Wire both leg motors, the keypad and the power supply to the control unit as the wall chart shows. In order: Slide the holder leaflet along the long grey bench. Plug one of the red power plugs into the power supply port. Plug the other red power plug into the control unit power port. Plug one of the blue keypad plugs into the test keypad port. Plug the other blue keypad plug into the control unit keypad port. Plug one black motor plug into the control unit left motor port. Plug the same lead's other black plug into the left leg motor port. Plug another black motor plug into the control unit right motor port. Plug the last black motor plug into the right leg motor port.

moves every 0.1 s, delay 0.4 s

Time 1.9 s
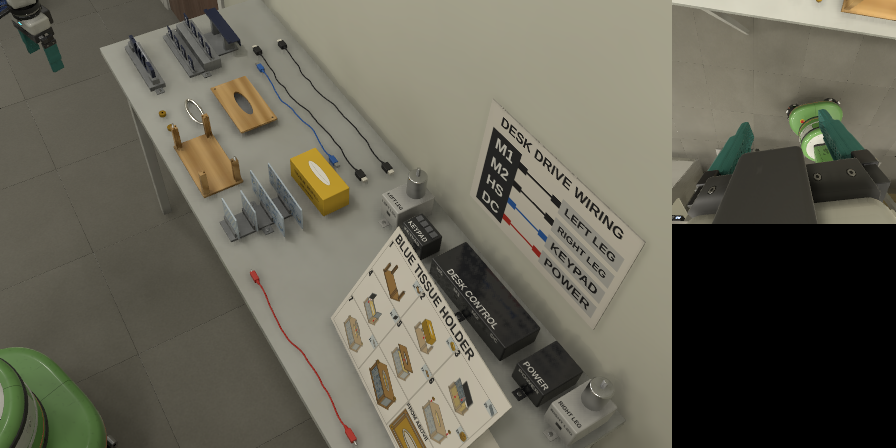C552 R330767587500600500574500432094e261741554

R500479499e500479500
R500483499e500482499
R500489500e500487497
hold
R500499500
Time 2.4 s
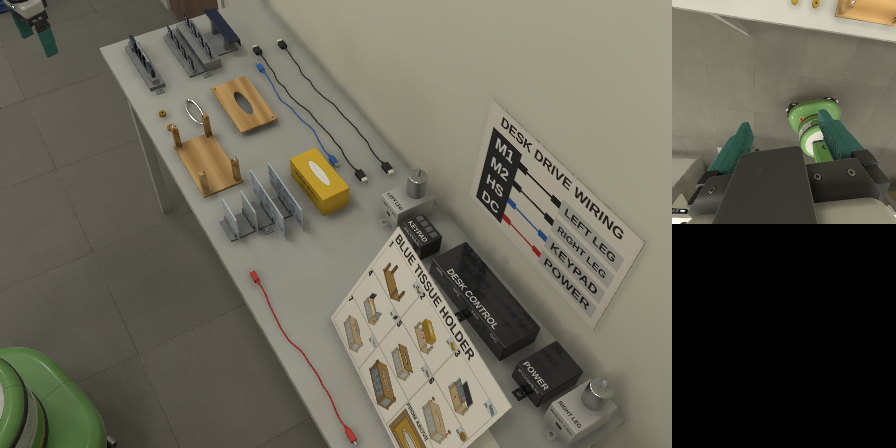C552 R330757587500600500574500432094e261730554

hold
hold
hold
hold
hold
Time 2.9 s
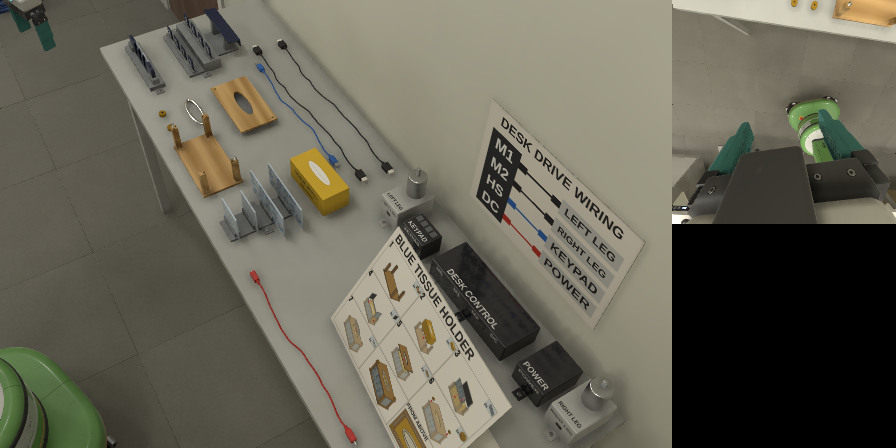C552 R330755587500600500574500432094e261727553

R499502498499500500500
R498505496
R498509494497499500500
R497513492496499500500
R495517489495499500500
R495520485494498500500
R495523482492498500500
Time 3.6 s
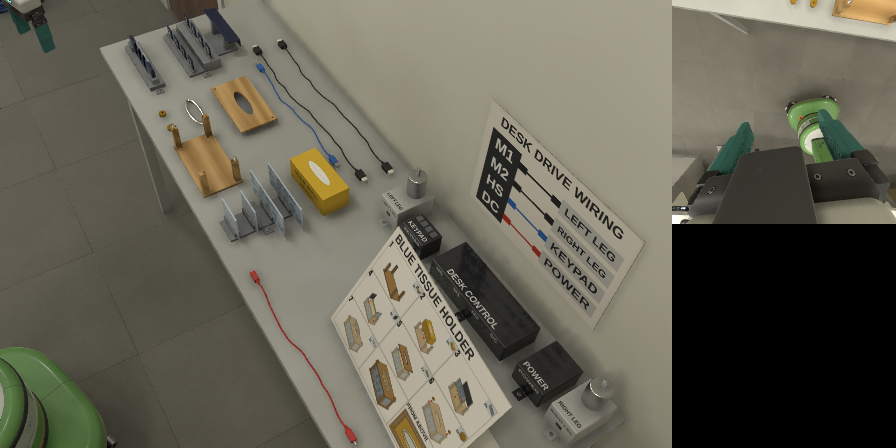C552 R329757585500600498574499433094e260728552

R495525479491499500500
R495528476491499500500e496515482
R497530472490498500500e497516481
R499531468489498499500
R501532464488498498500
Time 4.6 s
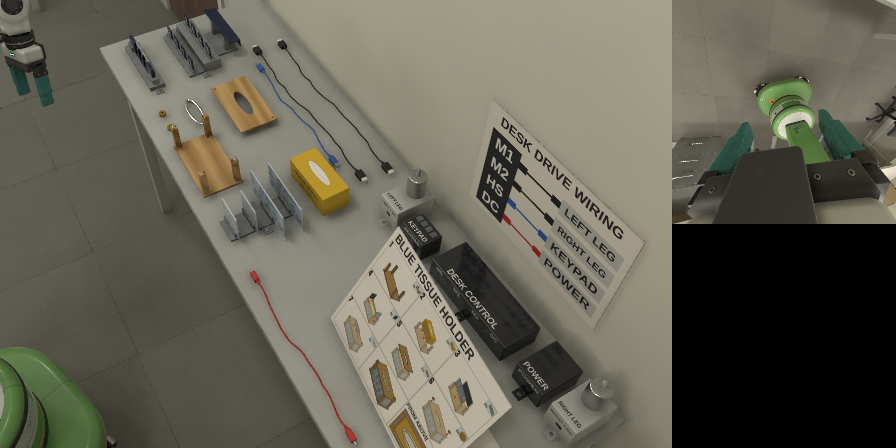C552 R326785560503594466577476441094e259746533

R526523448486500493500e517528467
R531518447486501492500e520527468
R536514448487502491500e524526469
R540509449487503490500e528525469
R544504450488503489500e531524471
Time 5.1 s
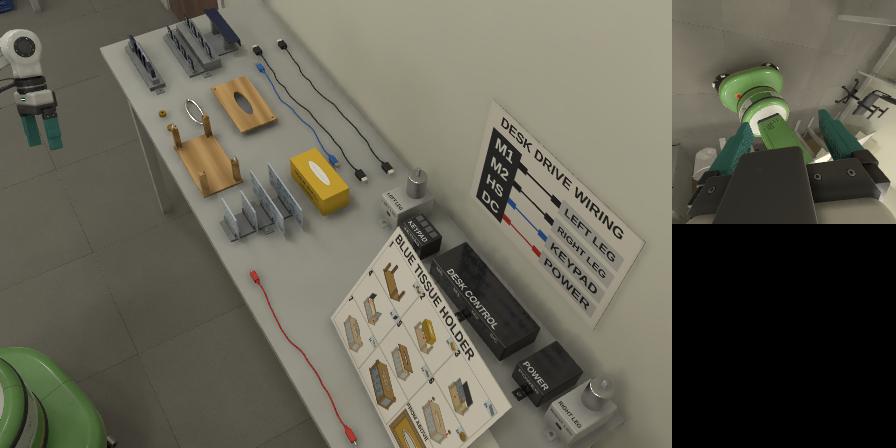C552 R336800534512581443574455450094e265760515

R549498453489503488500e534523473
R552493457491504487500e538522476
R554488461492504487500e541520479
R554483464493505486500e543517483
R555478469495505485500e544515487
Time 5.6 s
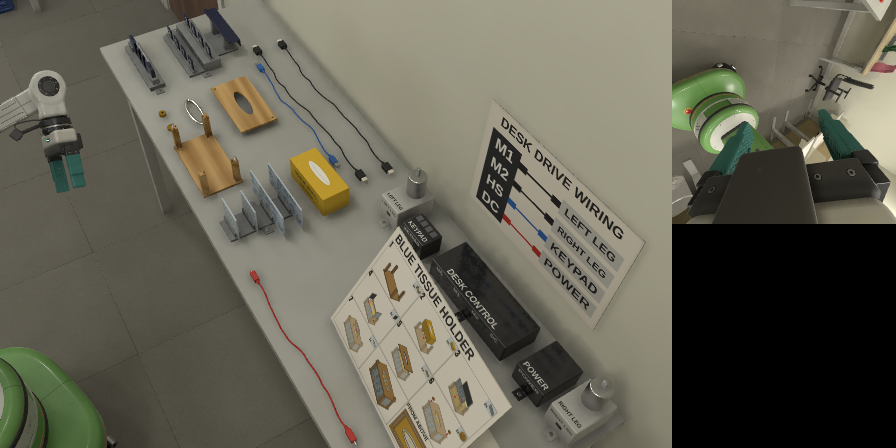C552 R358804507522563426561432460094e280773500

R554475474497506485500e545513492
R552472478498506485500e546511496
R549470482500506485500e545508501
R546469487502506485500e544506506
R543469490504507486500e543503511
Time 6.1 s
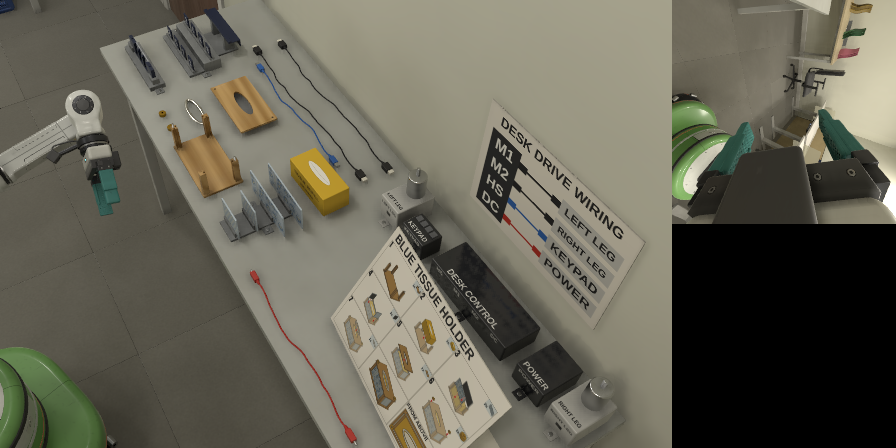C552 R386795489529548417537415463094e303782492

R539470494506507487500e541501515
R535472497507507488500
R530474500508507489500
R526477501509507490500e531496525
R522481504511506491500e526494528
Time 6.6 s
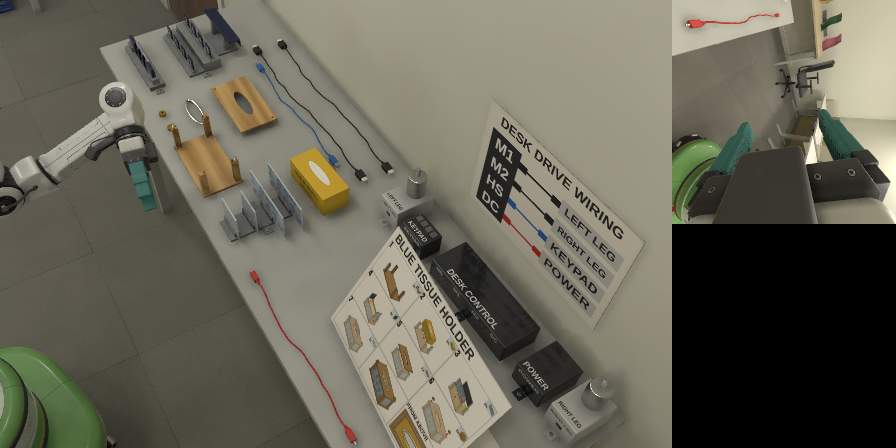C552 R410779482530545416509411456094e326785496

R518486508513506493500e523492532
R513491508513507494500e520491533
R510496510513506496500e515490534
R506499513513506497500e511489535
R503503515514506499500e507487535
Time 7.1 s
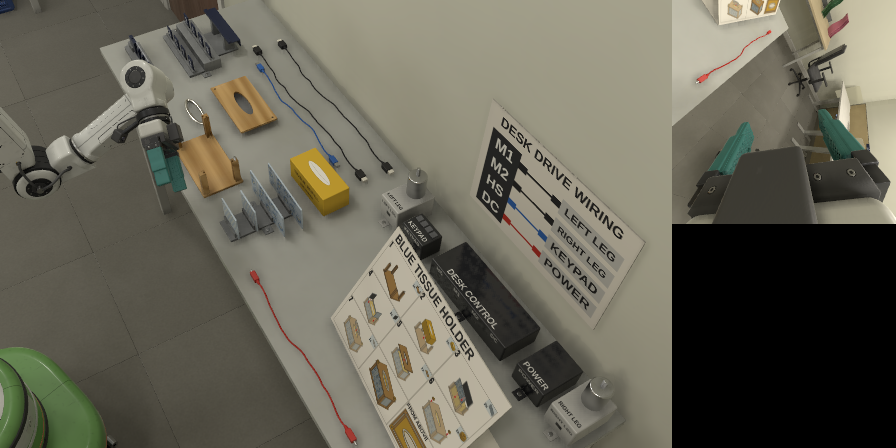C552 R424768484528555421488421440094e342782510

R500508516514505500500e503487534
R497511518514505501500e499487533
R494514519513504502500e497487532
R491516521513504504500e494486532
R488518522512504505500e492486530
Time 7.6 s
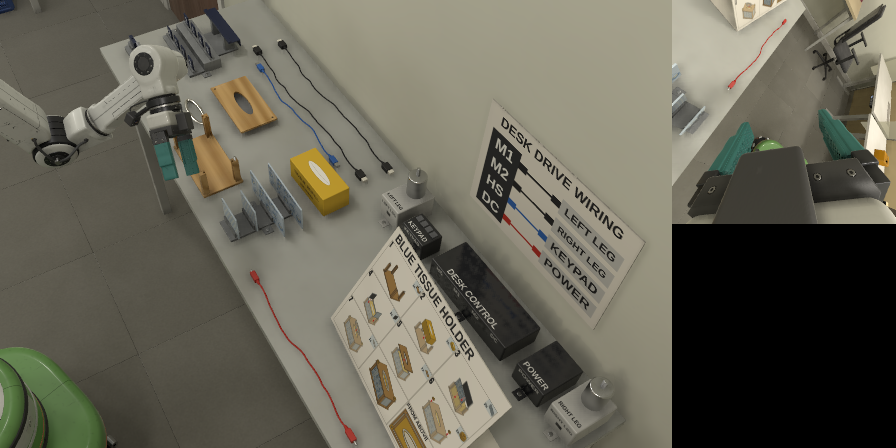C552 R426769491522572434478438425094e347776528

R486519523512503505500e490486528
R484520523511503505500e489487526
R482519522510503506500e488487524
R481519522509502507500e488486522
R481519522509502507500e487487520
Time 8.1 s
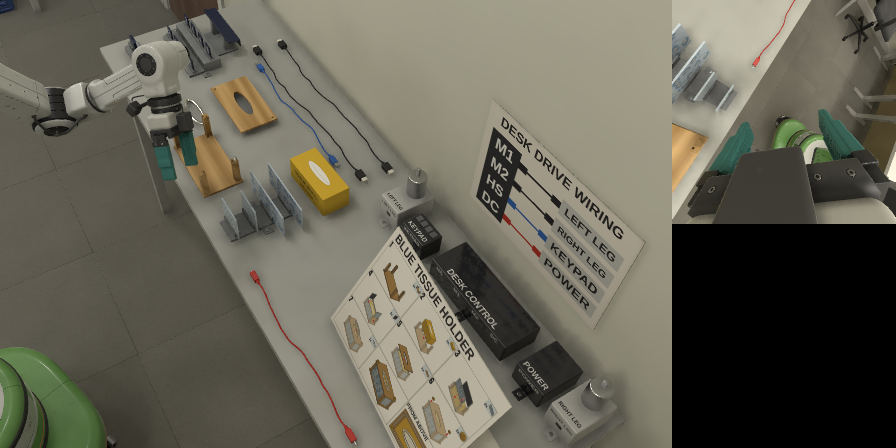C552 R421779503512588453475457413094e344769544

R480518521508502507500e487488518
R480516519507501506500e487489515
R481514518506501506500e487490513
R482513516505501506500e489491512
R484512514504501505500e490492510
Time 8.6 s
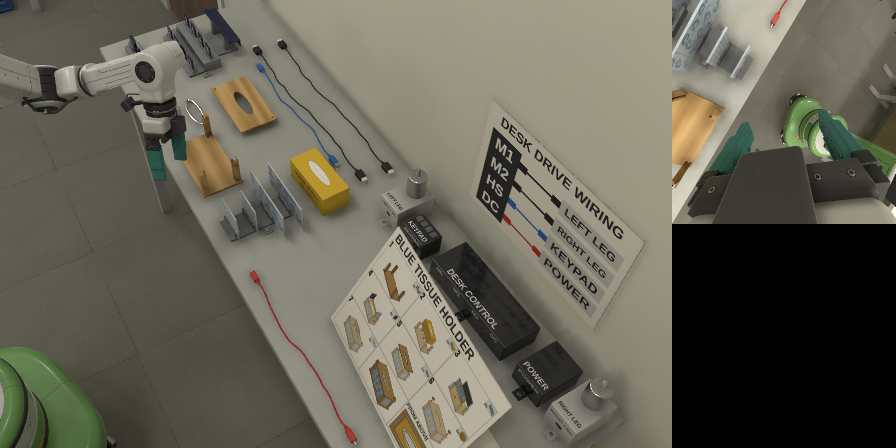C552 R410789515500595468476468408094e337763555

R485509512504501504500e491493508
R487507509503500504500e493494506
R490506507502500503500e495495505
R493504505502500502500
R495502503
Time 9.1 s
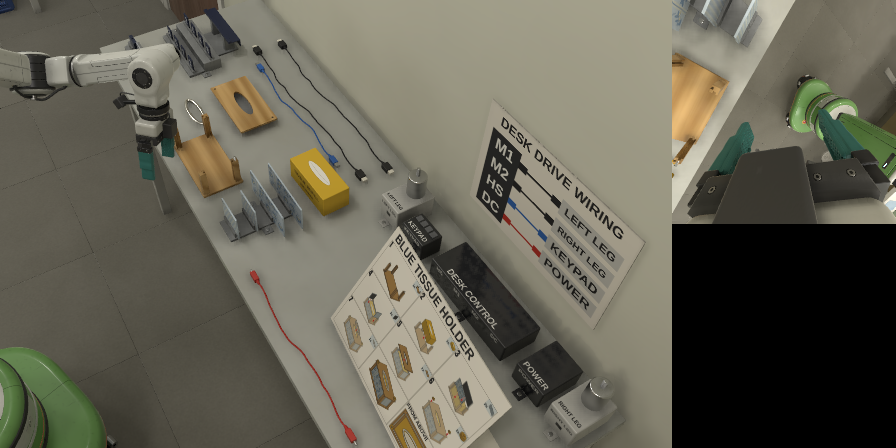C552 R402795522492596475477474406094e330758561

hold
hold
R500500500
hold
hold
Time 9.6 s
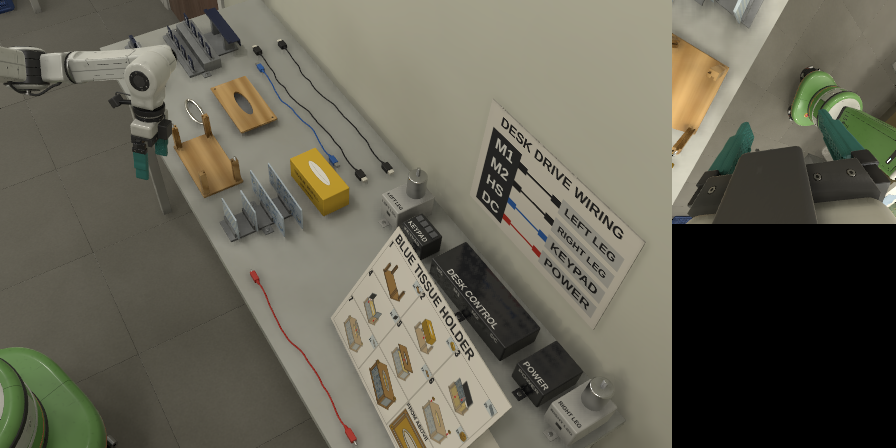C552 R399797524489597478478476405094e328757562

R502495502500502500500e505493507
R504489505500505500500e509484514
R506482510500509500500e515471523
R508475514500512500500e519458530
R511467519500515500500e523444535
R513462521500518500500e525437532
R514459522500519500500e524437525
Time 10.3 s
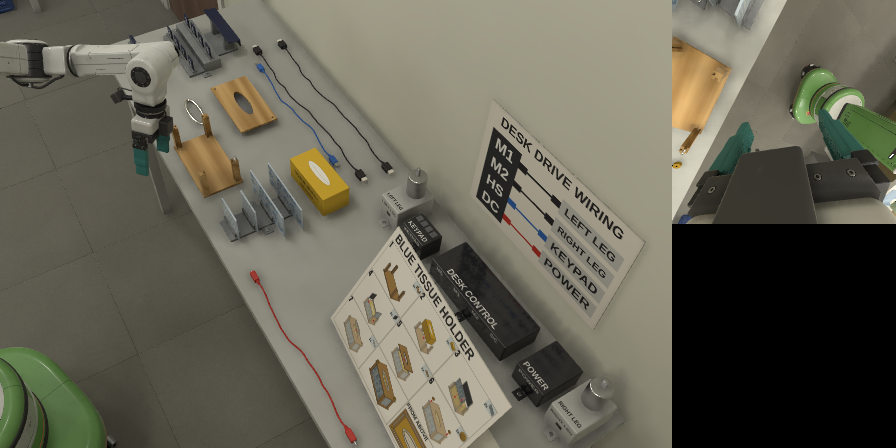C552 R400793526487597479472476407094e332750568

R513460522500519500500e521445517
R512464520499517500500e516459510
R510470516499514500500e511466507
R507479512500510500500e510471504
R505486508500506500500e506478503
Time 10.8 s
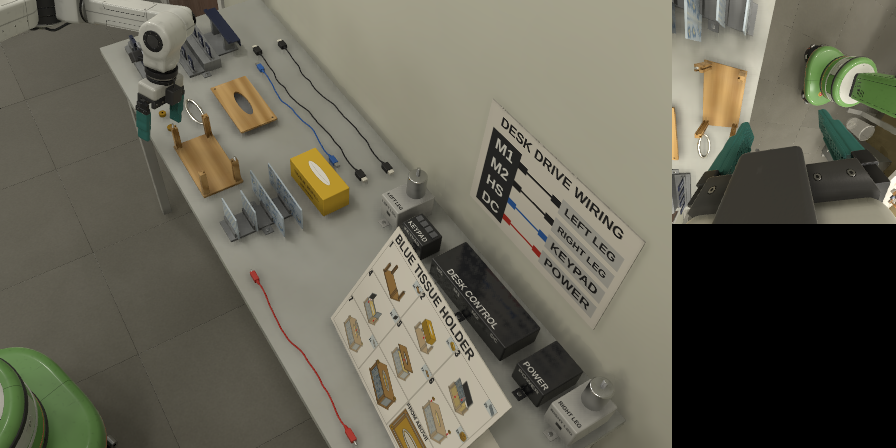C552 R407773537481597484444476421094e344720582

R502493504500503500500
hold
hold
hold
B500498500
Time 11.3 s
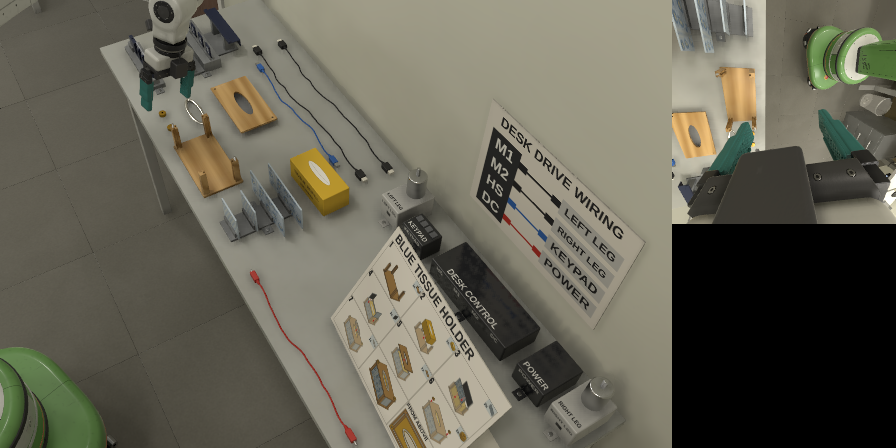C552 R410763543478597487432475431094e348707585

B501494498
R501500499 B503487496
B505480494
B506473492
B507466490
B508460489
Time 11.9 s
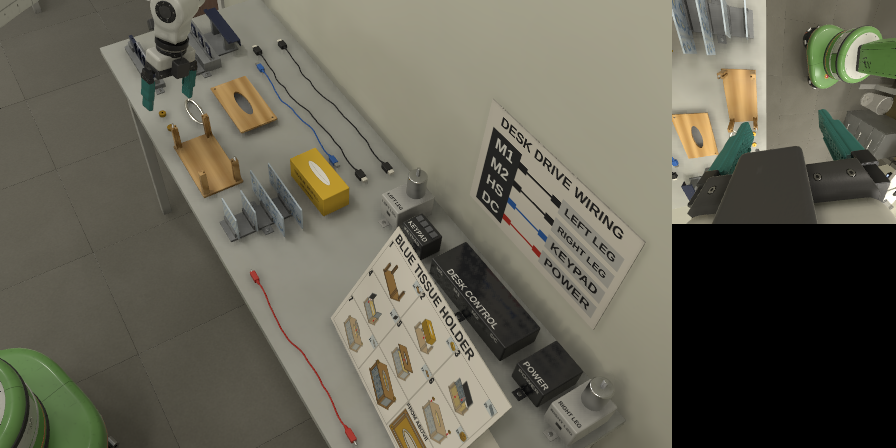C552 R415763540478597487431475432094e351707582

B510454487
B511449485
B511444484
B512440483
B513437481
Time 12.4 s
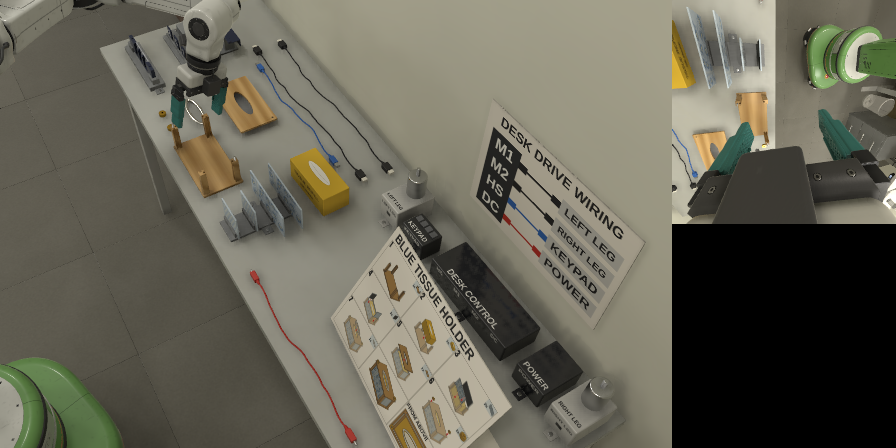C552 R435763524478597488428475435094e375707569

B513434480
B514432480
B514430480
B514430480
B514430480
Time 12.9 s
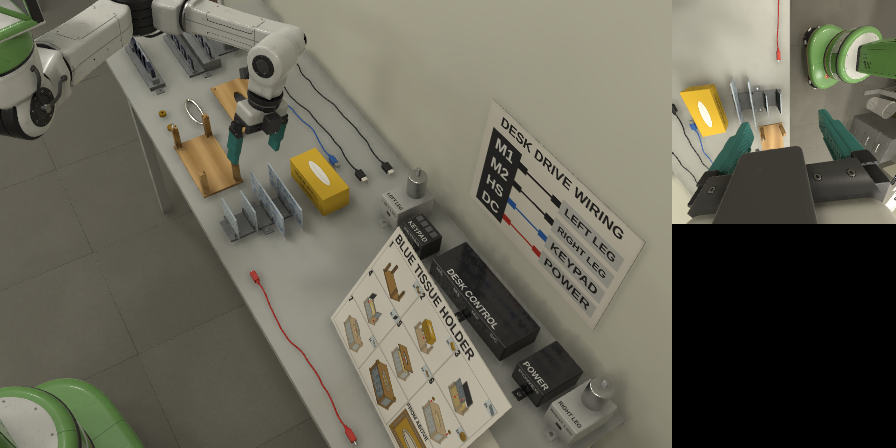C552 R470763495477597490424475440094e412707543

B514431480
B514433481
B513436481
B512439482
B512442483
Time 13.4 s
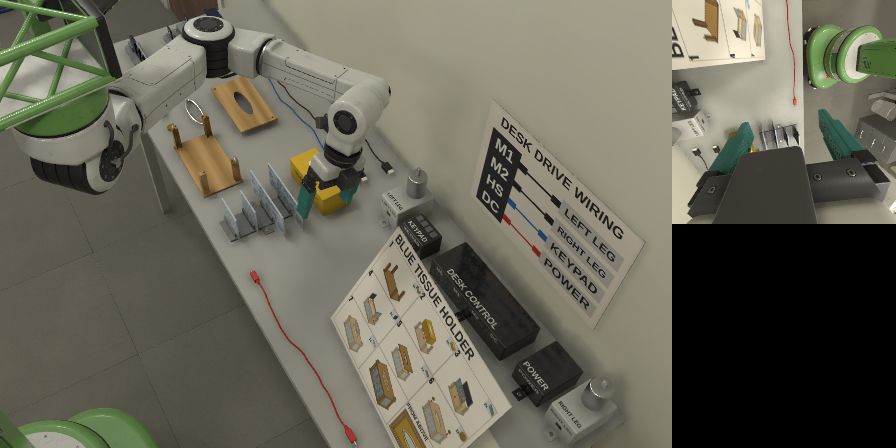C552 R510763455476597492419475446094e453707511

B511447485
B510452486
B509458487
B508464489
B506470492
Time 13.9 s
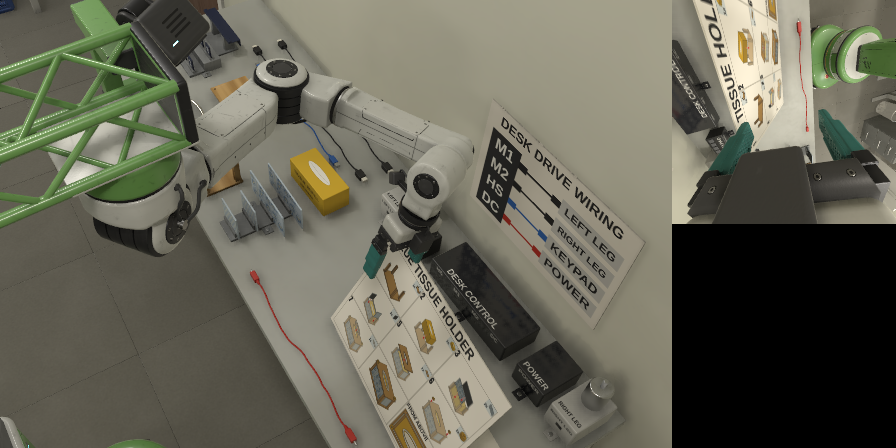C552 R536763425476597493416475451094e486707481

B505477494
B503484495
B502491497
hold
hold
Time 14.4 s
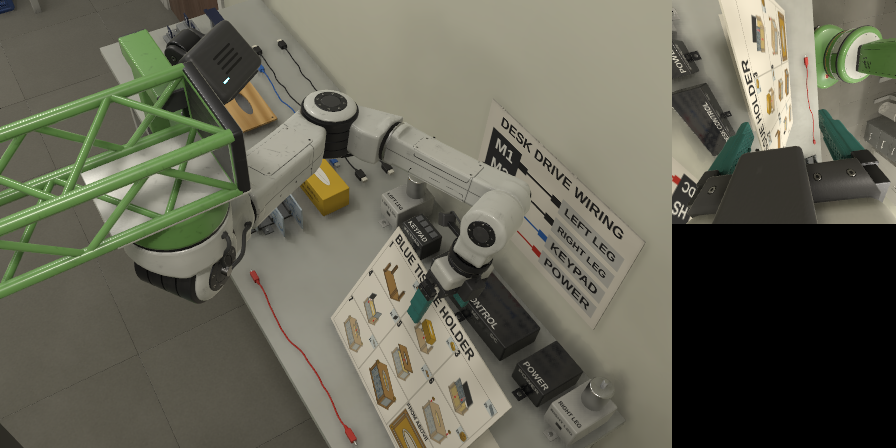C552 R553763404475597494414475454094e504707463

hold
hold
hold
hold
R501502504499500501460
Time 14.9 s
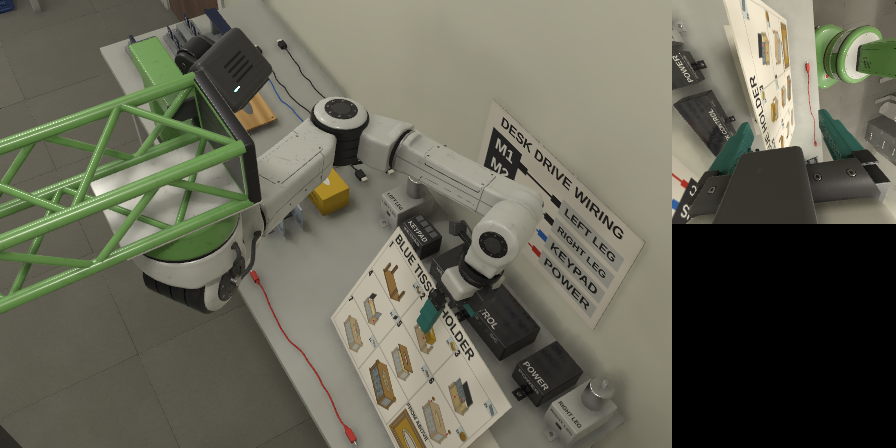C552 R554763403475597494414475455094e506707461

R503506509497501503460
R506511516495501506460
R510513522493502508500
R513514525492502509460
R512514524493503509467e509501494
R510510518495502507500e510493495
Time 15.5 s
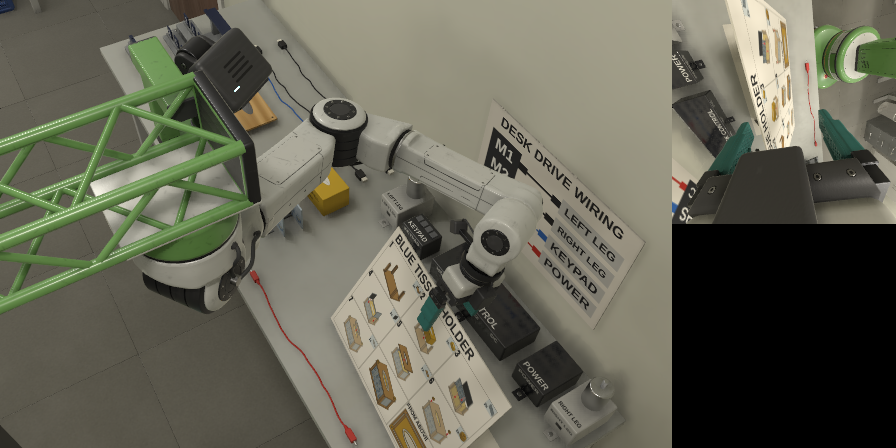C552 R555765405472596492415471456094e506709461

R507505512497501504500e509493496
R504503506498501502500e504497498
hold
hold
hold
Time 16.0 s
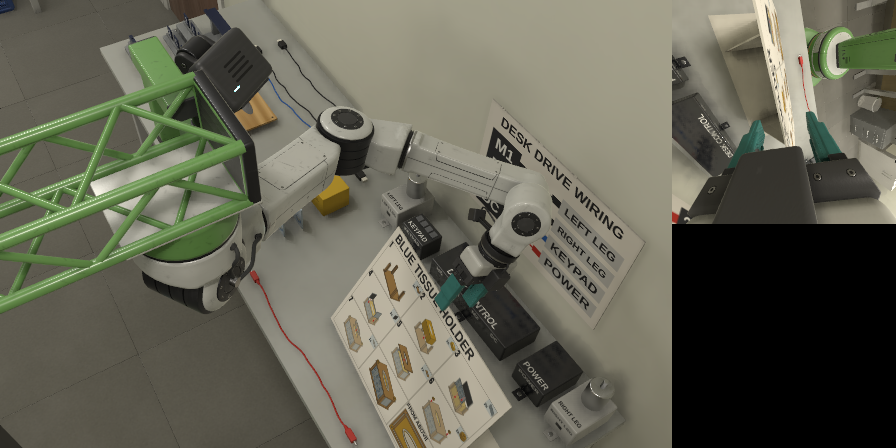C552 R560772417458589482419454464052e509710458

hold
hold
R501499499
hold
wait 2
R498503500500500500480
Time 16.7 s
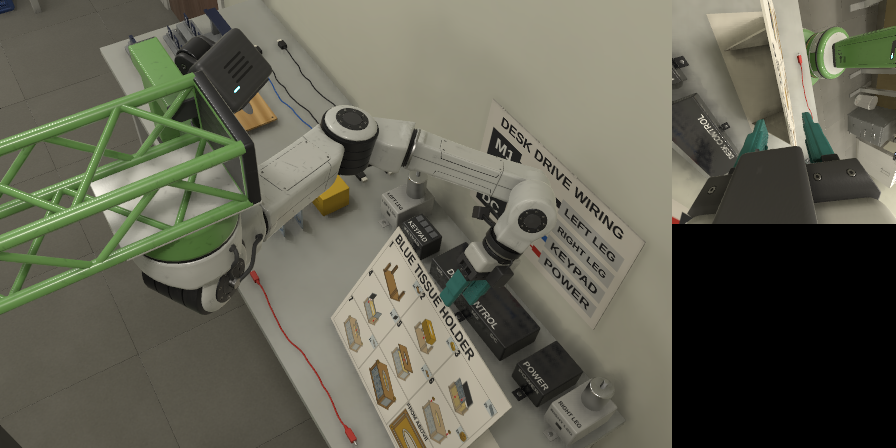C552 R561772418457588481419453465050e510709458

R496506499
R494512497
R492516496
R491518495
R491518496
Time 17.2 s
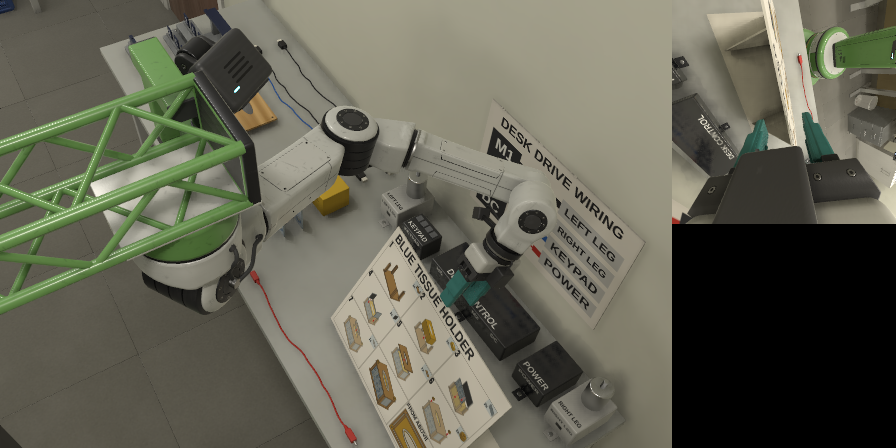C552 R561773417457588481419453465050e510710458

R493514497
R495509498
hold
R499501499
hold
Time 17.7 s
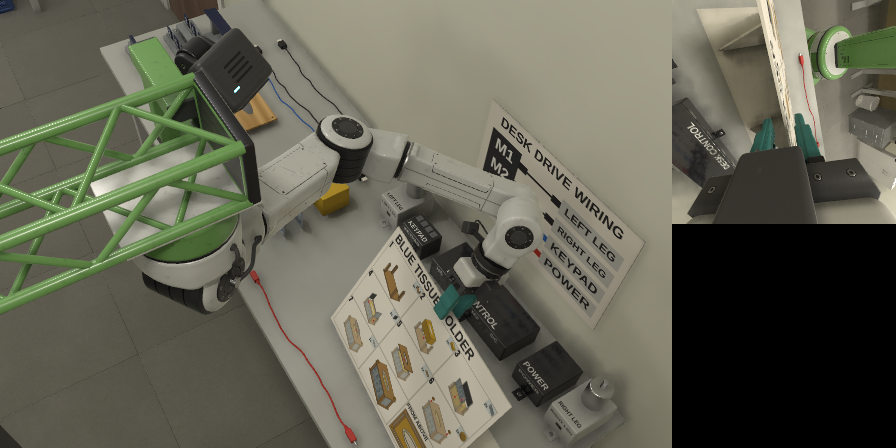C552 R557782415457588481419453465030e507716458

hold
hold
R500499500500500500470
hold
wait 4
R500501500
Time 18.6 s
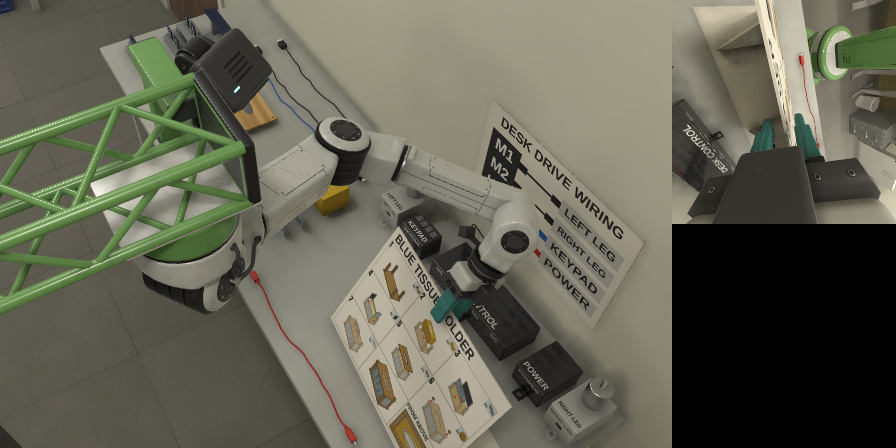C552 R556783415457588481419453465027e507716458

hold
R498501499500499500500
R495501498500498500500
R491501497500496500500
R487501495500494500500e488500507
R487501495500493500500e487501507
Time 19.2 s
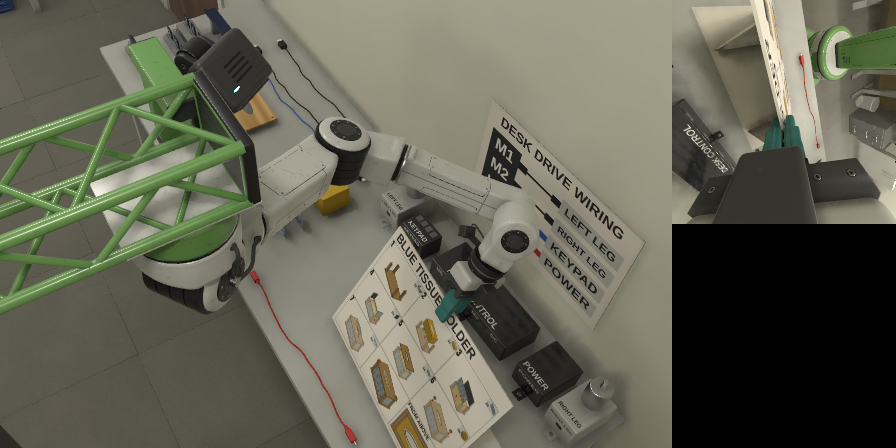C552 R556783415457588481419453465007e506716459

R489501496500494500500
R493501498
hold
hold
hold
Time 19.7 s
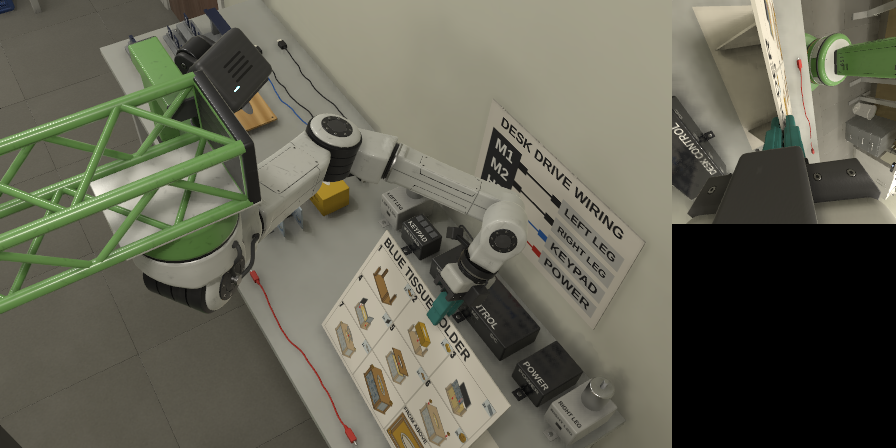C552 R551783413459588478422453458007e501717461

R499501499500499500525
hold
hold
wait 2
R500500500
hold
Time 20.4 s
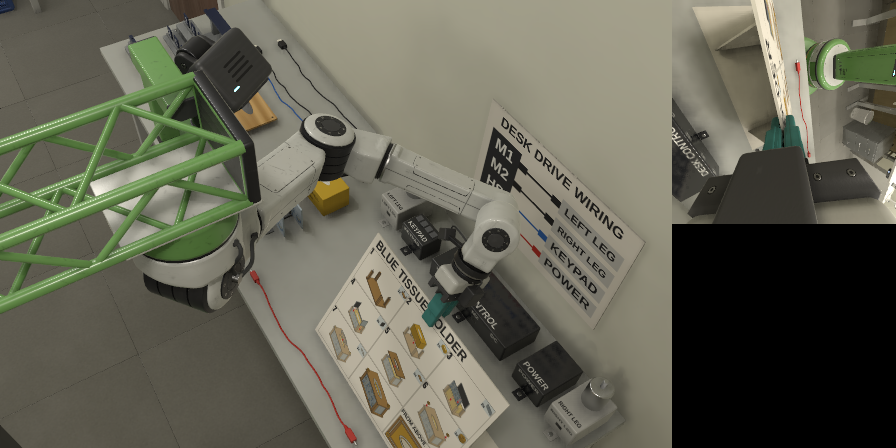C552 R550783413460588477423453456007e500717462

hold
R501498501
R502495501
R504490502
R506485504
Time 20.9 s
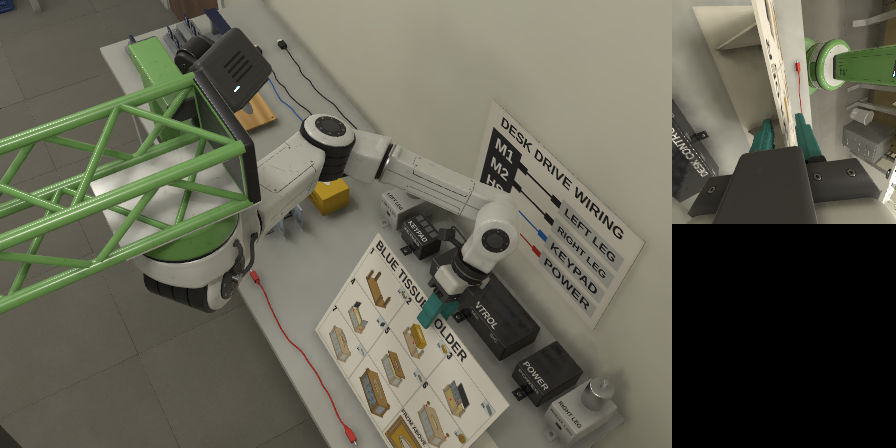C552 R550783413460588477423453456032e500718462

R508482505
R509481504
R508483504
R505488503
R503493501
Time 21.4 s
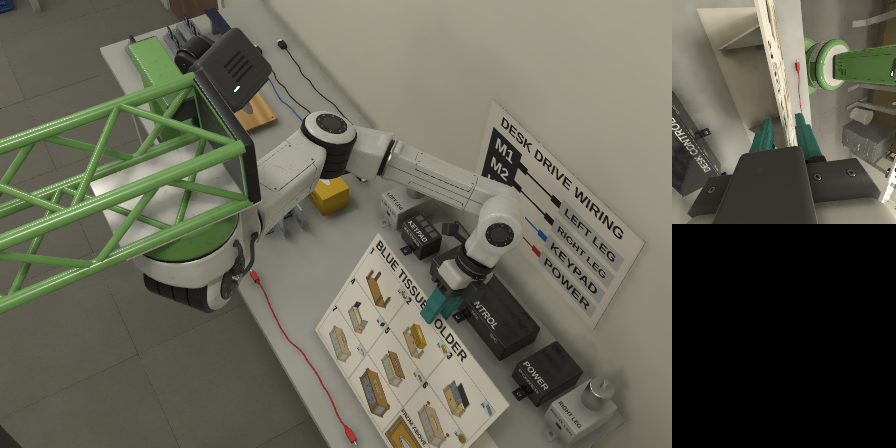C552 R552778414460588477423453456032e501715462

R501497500
hold
hold
hold
R496497503501497500500
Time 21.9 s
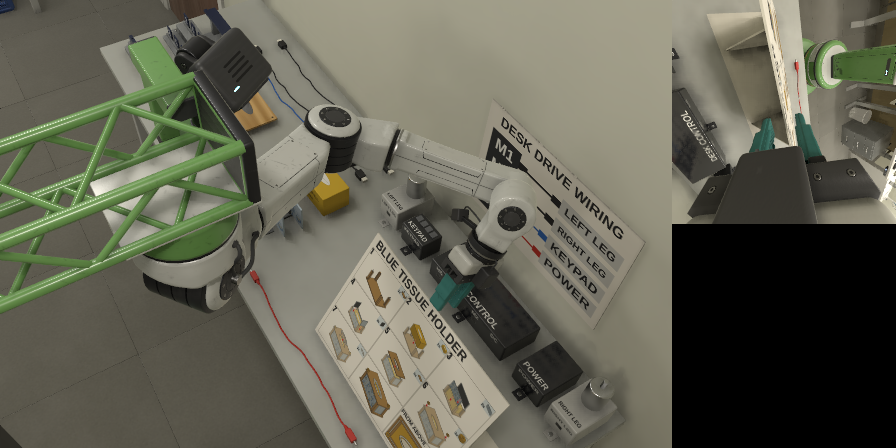C552 R555772416460588477423453456032e503712462

R492493506501492499500e485496509
R484489511501485498500e471494516
R477488514502479498500
R468490517503473497500
R462493518503469497500
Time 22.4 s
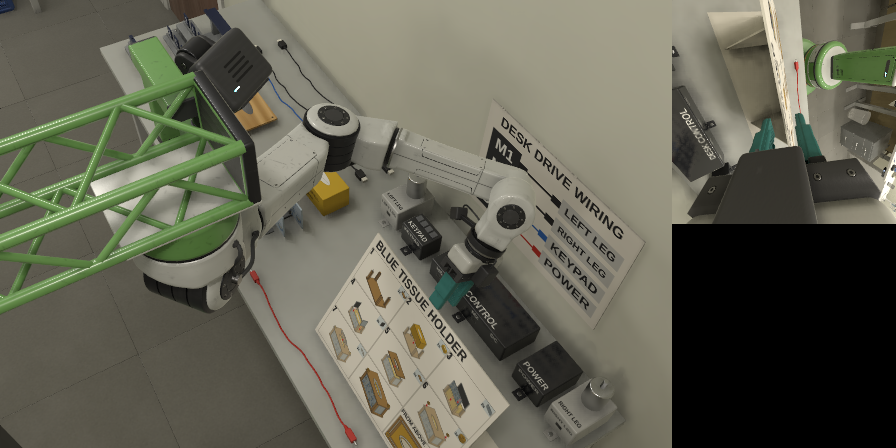C552 R553771417461589475426454452032e500711463

R457497518504467497500e424502515
R455501517504467498500e423502508
R454502516504467499500e424502501
R454503517505467499500e423499495
R454504518505467500500
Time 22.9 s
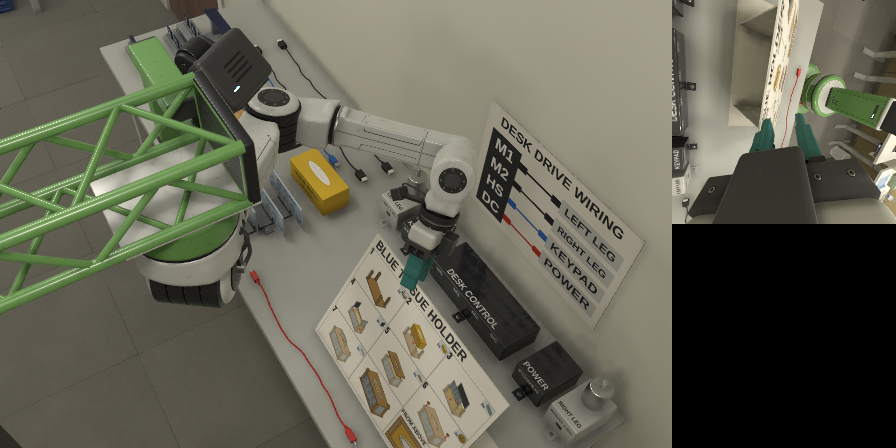C552 R536767426481592466456461419032e469711473

R454505519505468501500
R458511520505468501500
R461517521505467501500
R465524523504467502500
R468529525504468503500e458507473
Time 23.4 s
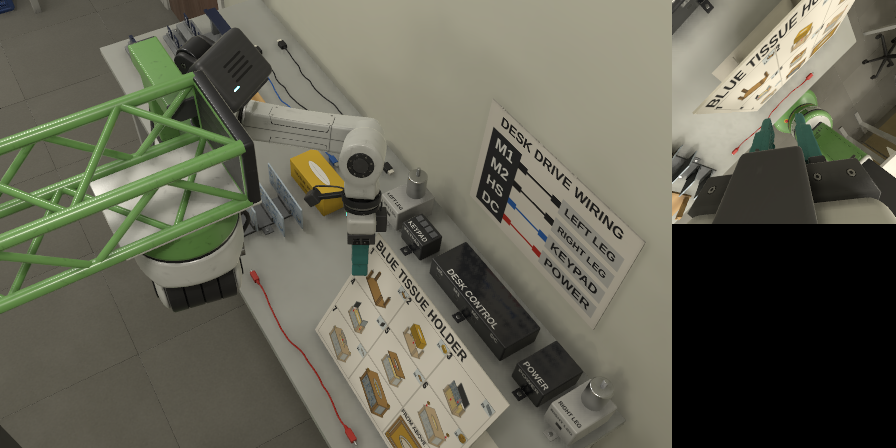C552 R510769436505596471516471406032e429711469

R470534527504468504500
R471535527504467504500
R471535526504467504500
R470535526503467504500
R469535526503468505500
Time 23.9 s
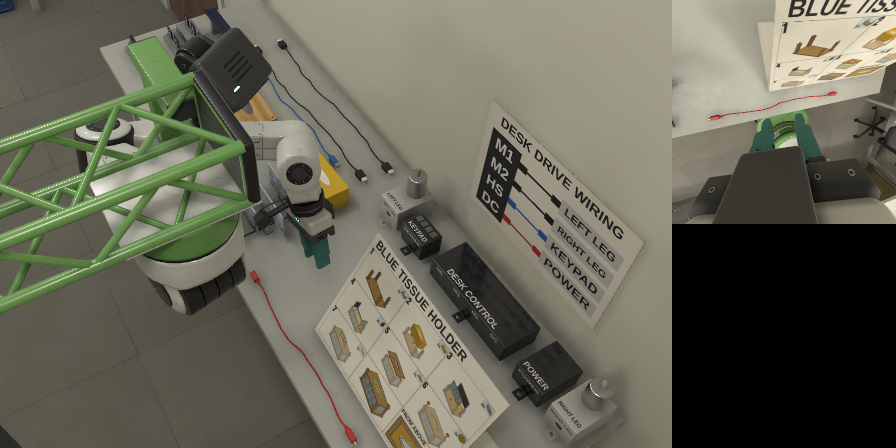C552 R494782448514598483564478426032e404716455

R469535526502468505500
R470535526501467505500e492516482
R470535525501467505500
R469535525501468506500
R469535524500468506500
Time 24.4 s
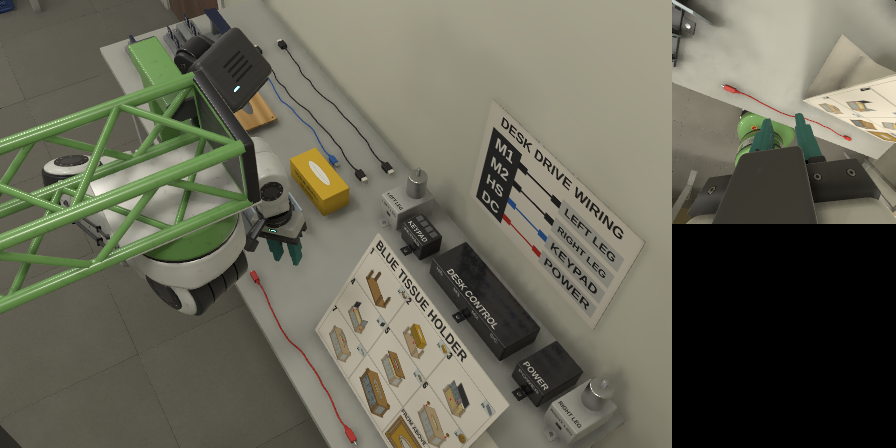C552 R478801461512599496596488475032e393725441

R472531522499471505500
R477526518499475504500
R483518513500482503500
R489512508500489502500
R495506504500495501500
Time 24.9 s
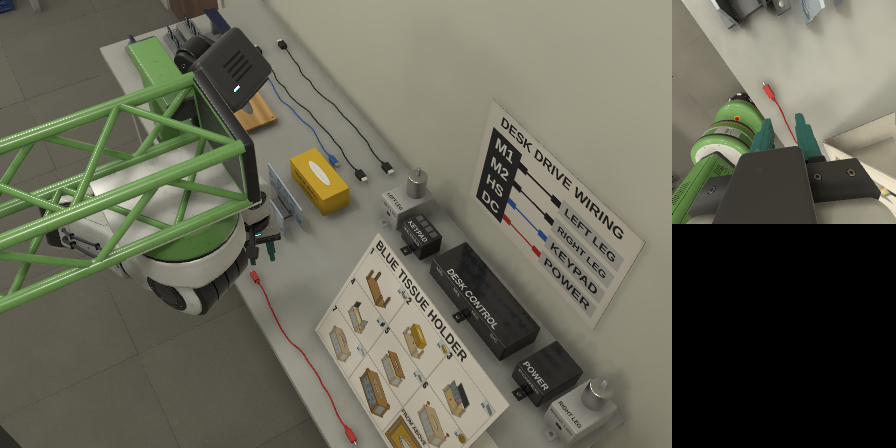C552 R461821475502600500593498537032e393735434

R499502501500498500500
hold
hold
R502505498
R503511496e503504501
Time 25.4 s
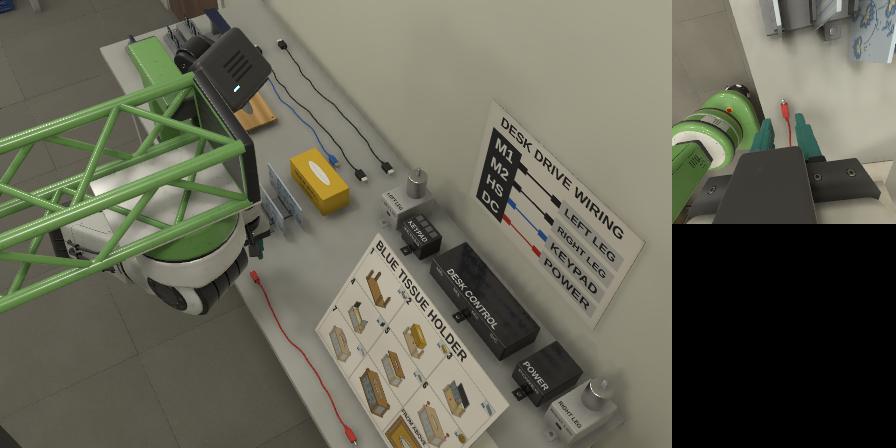C552 R457825478500600500586500550032e394739432

R504521494e506509499
R504528493500499500500e508513497
R503529495
R501525498
R500517500
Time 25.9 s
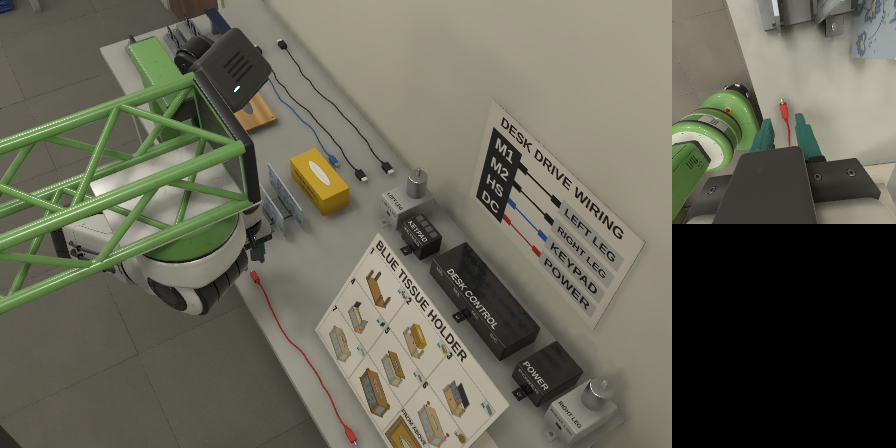C552 R458830477500600500587500550032e395741432

R500510500
R500504499
hold
hold
hold
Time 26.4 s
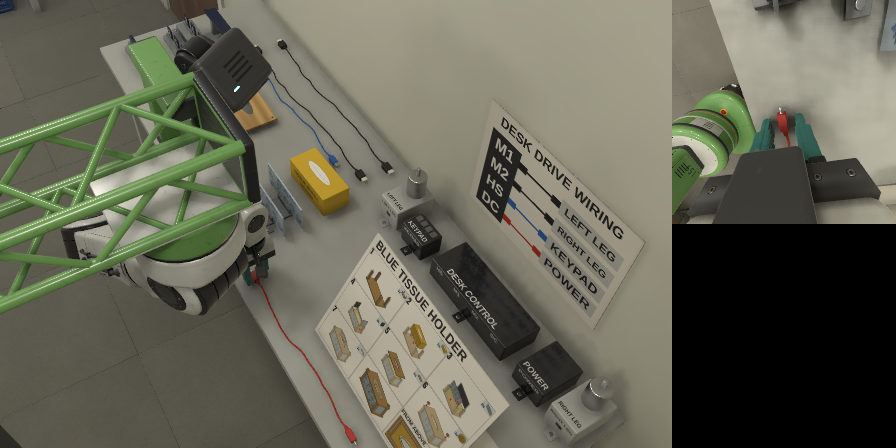C552 R459841476500600500586500551032e399746431

R500500500500500500468
hold
hold
hold
hold
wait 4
